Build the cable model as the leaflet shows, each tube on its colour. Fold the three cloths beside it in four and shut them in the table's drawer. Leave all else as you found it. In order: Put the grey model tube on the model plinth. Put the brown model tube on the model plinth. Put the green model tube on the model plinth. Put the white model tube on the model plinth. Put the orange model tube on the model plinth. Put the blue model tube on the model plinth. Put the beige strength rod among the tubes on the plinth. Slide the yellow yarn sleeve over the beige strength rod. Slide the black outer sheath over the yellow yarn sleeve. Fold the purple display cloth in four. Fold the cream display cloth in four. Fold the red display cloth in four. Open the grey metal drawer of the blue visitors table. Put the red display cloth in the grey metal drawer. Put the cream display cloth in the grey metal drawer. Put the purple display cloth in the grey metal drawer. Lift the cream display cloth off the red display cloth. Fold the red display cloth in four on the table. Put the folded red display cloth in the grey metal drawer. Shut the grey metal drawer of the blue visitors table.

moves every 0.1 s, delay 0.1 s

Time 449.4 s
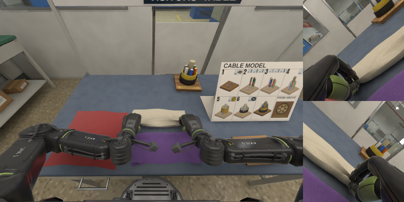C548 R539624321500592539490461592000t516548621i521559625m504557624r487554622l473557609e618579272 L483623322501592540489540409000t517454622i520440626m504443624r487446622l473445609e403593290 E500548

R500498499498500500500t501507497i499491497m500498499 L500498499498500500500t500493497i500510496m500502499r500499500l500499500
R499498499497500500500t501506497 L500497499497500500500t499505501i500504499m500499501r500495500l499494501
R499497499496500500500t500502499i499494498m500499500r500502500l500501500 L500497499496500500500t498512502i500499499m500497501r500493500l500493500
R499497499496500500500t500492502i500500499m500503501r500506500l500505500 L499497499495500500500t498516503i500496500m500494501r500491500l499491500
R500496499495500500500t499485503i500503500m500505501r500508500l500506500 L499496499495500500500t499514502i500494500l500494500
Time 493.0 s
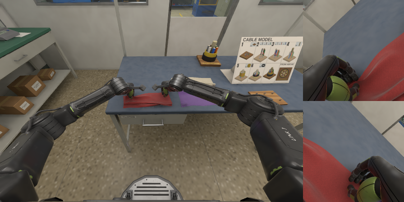C548 R521626376498600507483493598009t516540621i521561624m504566624r487565622l472567610e588574302 L470625373501600508497508400004t517456619i521440623m504435624r487435621l473433609e408587296 E500548

Rt500499501i500499500m500499500 L500499498501500500500t500495499
Rt500496501i500499500r500495500l500496500 L500499499t500496499i499506499m500503500r500504500l500504500
Rt499493501i500501500m500498500r500502500l500502500 Lt500499500i499505499r500503500l500503500
Rt499491502 Lt499503502i500503500m500501501r500503500l500503500
Rt499491503 Lt499505503i500502500m500500501r500503500l500502500
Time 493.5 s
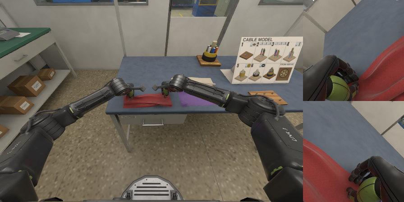C548 R521626376499600508482492598016t515533623i521564625m504565625r487563622l472566610e588574302 L470625373501600509497509400001t516456620i520441624m504439624r487440621l472439609e407587297 E500548

Rt500492502 Lt499506503i500501500l500502500
Rt500493502 Lt500506502r500502500l500502500
Lr500502500l500502500
Rt500494501 Lt500504501i500499500
Lt500504502i500499501
Lt500504502
Lt500505502
Rt500496501 Lt500504501l500501500
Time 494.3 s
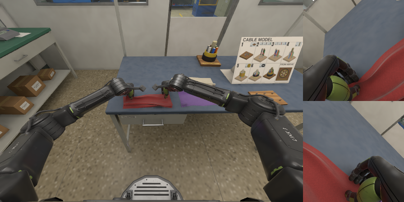C548 R521625376499600507482492598021t515528625i521564625m504564625r487565622l473567610e588574302 L470625373501600509497509400008t515462623i521440625m504439625r487444621l472442609e407587297 E500548

Lm500501501r500501500
hold
L500501498r500499500l500499500
Rt500497500 L500500497501500500500t500502501i500501500m500502500r500496500l500496500
L500500497t500499500i500503499r500501500l500501500
L500500497501500500500t500493498i500506498m500503499
L501500497501500500500t501486495i500509497m500505498r500504500l500504500
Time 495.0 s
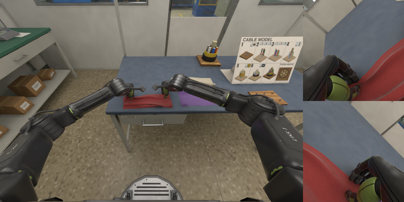C548 R521625376499600507482492598021t515528624i521564625m504564625r487565622l473567610e588574302 L470625372501599510497510401005t515461623i521443625m504441625r487444622l472442609e407588296 E500548

Rt500498501 L501500497502500500500t502482492i500511496m501505497
L500500497t502483493m501504498
L499500497501500500500
R500502499t501498501 L500500498501500500500m500503499
L500500498m500504499
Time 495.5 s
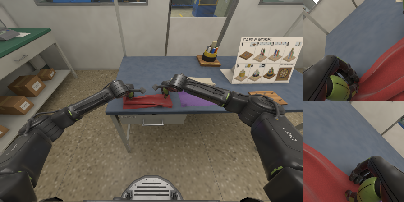C548 R521625376499600507482492598021t515529625i521564625m504564625r487565622l473567610e588574302 L470625371501599513497513401000t515457622i522443625m505443624r487446621l472444609e406588295 E500548

L500500498501500500500r500501500l501501500
Lt503485494i499512496
hold
Lm500504498
Rt501499500 Lt503484493i498513495m500505498r500501500l500501500
L500499499
R500501499t501498500r500501500l500501500 L500497499
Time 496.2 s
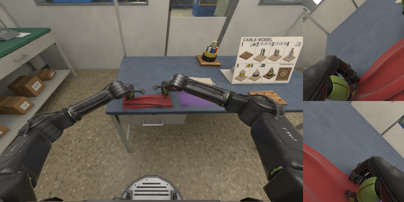C548 R521625376499600507482493598021t515529625i521564625m504564625r487565622l473567610e588574302 L470625371501599514497514401000t514457622i521442625m504444624r487448621l473446609e406588295 E500548

L500495499
R500499499i500501500m500501500 L500493500
R500498500 L500491500
R500497500t500497500i500502500m500502500r500502500l500502500 L501489499
R500495500t500497500 L501488499
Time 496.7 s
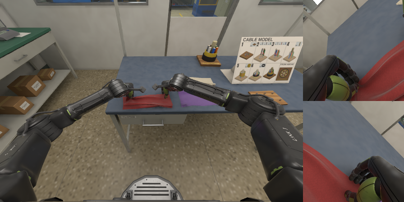C548 R521625376499600507483493598024t516527625i521565625m504566625r487566622l472568610e588574302 L470622371501599513497513401000t514457622i521443625m504443625r487448621l473446609e406587295 E500548

R500494501t500496499i500504500m500504500r500504500l500504500 L502487499
R500494502499500500500l500504500 L502486499
R499494502t500498500i500504500m500504500r500504500l500504500 L502485499
R499494502499500500500t500497500i500504500m500504500r500504500l500504500 L502486499
R499494502499500500500t500496500i500505500m500505500r500504500l500504500 L503487498
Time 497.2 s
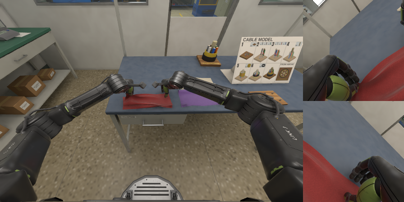C548 R521623377499600506482494598032t515523624i521570625m504570625r487571622l472573610e587573302 L471615371501599514497514401000t514457622i521443625m504443625r487448621l473446609e406585297 E500548

R500494502498500500500t500496500i500505500m500504500r500504500l500504500 L503486498
R500495502t500496500m500504500r500504500l500504500 L502486499
R499495501499500499500t500497500i500503500m500503500r500504500l500503500 L502487499
R499496501499500499500t500497500i500503500m500503500l500503500 L502489499
R500497501 L502491499
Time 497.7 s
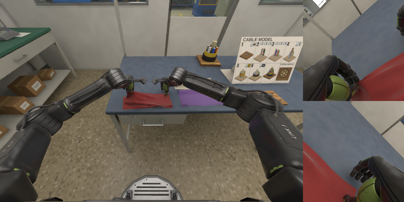C548 R521620379500600503482497598044t515517624i521576625m504577625r487577622l472579610e585571304 L472609370501599513497513401000t515456622i521443625m504443625r487448621l473446609e407582299 E500548

R500497500 L501494499
L500496499
R500498499 L500498499
hold
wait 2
R500500498499501500500
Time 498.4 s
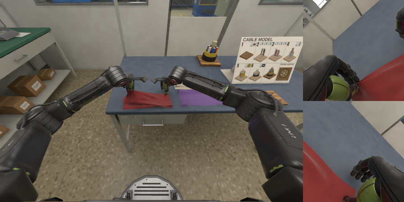C548 R521620379500600503482497598047t515516624i521578625m504578625r487578622l472580610e585571304 L472607370501599513497513401000t515456622i521443625m504443625r487448621l473446609e407582299 E500548

R498501497i500499500
R496502496499502500500
R496504495499502500500
R497505496499502500500
R498506497
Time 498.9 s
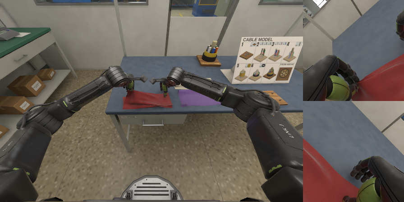C548 R519622378500600501486499599046t515516624i521577625m504578625r487578622l472580610e584572304 L472607370501599513497513401000t515456622i521443625m504443625r487448621l473446609e407582299 E500548

R499506498
R500505499
R500503499
R500502499
hold
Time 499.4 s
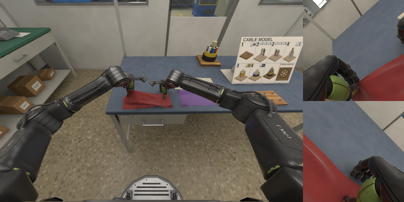C548 R519625377500600500486500599046t515516624i521577625m504578625r487578622l472580610e583573304 L472607370501599513497513401000t515456622i521443625m504443625r487448621l473446609e407582299 E500548

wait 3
R501499499
R501500499
hold
R500501499
hold
R500501499
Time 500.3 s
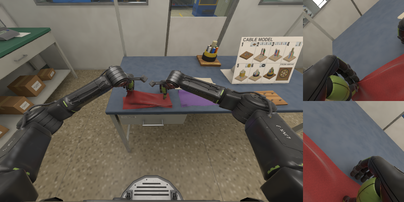C548 R519626377500600500486500599046t515516624i521577625m504578625r487578622l472580610e583574304 L472607370501599513497513401000t515456622i521443625m504443625r487448621l473446609e407582299 E500548

R500501499
R500501499
hold
R500502499
Rt500501501
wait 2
R501502498t501503500i500499500m500499500r500494500l500494499
R501502497t501510499i500495500m500497500
R501502496t501503499i500499500m500499500
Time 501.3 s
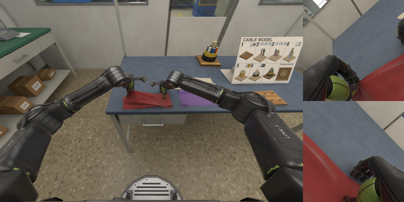C548 R519626377499600500486500599045t514517625i521576625m504577625r487575622l472577609e583574304 L472607370501599513497513401000t515456622i521443625m504443625r487448621l473446609e407582299 E500548

Rt501511498i500495499m500497499l500498500
R501501497t500499500i500500501m500498500r500498500l500498500
R501501496t501507499i500496500
R501501496501500500500t501513498i500493499m500496500r500498500l500498500
R501502495t502521495i499488497m500494499r500498500l500498500
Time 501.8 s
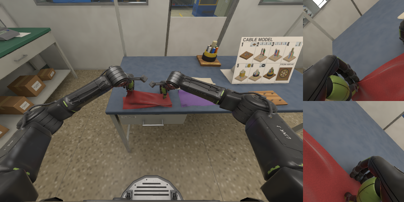C548 R519626376499600501486499599033t515525623i521572625m504574625r487570622l472572609e584574304 L472607370501599513497513401000t515456622i521443625m504443625r487448621l473446609e407582299 E500548

R501501495501500500500i499489498m500494499r500497500l500497500
R501501496502500500500t501513496i500491498m500494499r500495500l500496500
R500501496t500507498i500494499m500495499r500495500l500495500
R500501496i500495499m500495499r500496500l500495500
R501501497t500505499r500497500
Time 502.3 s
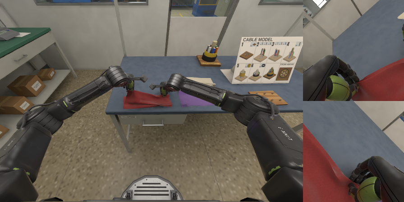C548 R519626375499600503486497599004t517544619i521560623m504565624r487565622l472567609e585575303 L472607370501599513497513401000t515456622i521443625m504443625r487448621l473446609e407582299 E500548

R501501498500500500500t500504499m500497500r500497500l501497500
Rt500502500i500496500r500497500
Rt499498501i500498500m500499501l500498500
Rt499496502i500499501r500498500l500498500
Rt499495502i500500501m500500501r500498500l500498500
Rt499494502i500501501
